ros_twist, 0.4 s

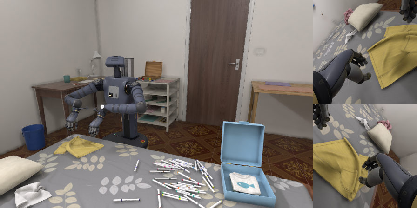R 522 -103 139, 0 -1 -100, 97 25 0, 31, tips 15 24 125, 21 70 125, 4 70 125, -12 70 122, -28 72 109. L 506 118 134, 0 0 -100, -99 11 0, 31, tips 15 -24 124, 21 -69 125, 4 -70 125, -13 -70 122, -28 -73 109. Base. Camera 1508 1233 791, -84 -46 -28, -48 88 0

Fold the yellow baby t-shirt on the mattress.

right_twist: {linear: {x: -0.006, y: 0.029, z: -0.138}, angular: {x: -0.02, y: -0.01, z: 0.31}}
right_gripper: {position: 0.031}
right_thumb: {thumb_x: 0.000, thumb_y: 0.000, thumb_z: 0.000}
right_index: {index_x: 0.000, index_y: 0.000, index_z: 0.000}
right_middle: {middle_x: 0.000, middle_y: 0.000, middle_z: 0.000}
right_ring: {ring_x: 0.000, ring_y: 0.000, ring_z: 0.000}
right_little: {little_x: 0.000, little_y: 0.000, little_z: 0.000}
left_twist: {linear: {x: -0.024, y: -0.001, z: -0.140}, angular: {x: 0.00, y: 0.00, z: -0.11}}
left_gripper: {position: 0.030}
left_thumb: {thumb_x: 0.000, thumb_y: 0.000, thumb_z: 0.000}
left_index: {index_x: 0.000, index_y: 0.000, index_z: 0.000}
left_middle: {middle_x: 0.000, middle_y: 0.000, middle_z: 0.000}
left_ring: {ring_x: 0.000, ring_y: 0.000, ring_z: 0.000}
left_little: {little_x: 0.000, little_y: 0.000, little_z: 0.000}
cmd_vel: {linear: {x: 0.000, y: 0.000}, angular: {z: 0.000}}
